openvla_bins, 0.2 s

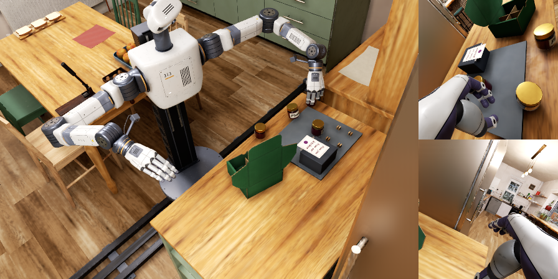R -147 103 1190, 63 61 47, 55 7 -83, 96, tips 15 -12 123, 21 106 124, 4 106 125, -13 107 122, -28 104 102. L 479 -192 1677, 11 67 74, 14 -74 65, 20, tips 15 -30 124, 24 -65 125, 6 -64 125, -10 -41 66, -22 -39 60. Base. Camera 1288, -12 -66 -74

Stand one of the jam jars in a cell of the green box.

128 128 128 128 128 128 255 128 128 128 128 128 128 128 128 128 128 128 128 128 128 128 139 102 152 131 141 142 53 128 128 128 128 128 128 128 128 128 128 128 128 128 128 128 128 128 128
